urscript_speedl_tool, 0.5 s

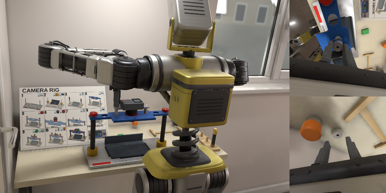R 232 619 1545, -33 94 9, -25 0 -97, 40. L -93 404 1148, 1 100 0, 12 0 99, 25. Base. Camera 668, 2 30 95, 100 -8 0

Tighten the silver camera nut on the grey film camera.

speedl(in_tool([0.000, 0.000, 0.000, 0.00, 0.00, 0.00]), a=5) # right
rq_move(161) # right
speedl(in_tool([0.000, -0.001, 0.000, 0.01, 0.00, -0.27]), a=5) # left
rq_move(162) # left
set_base([0.000, 0.000, 0.000])
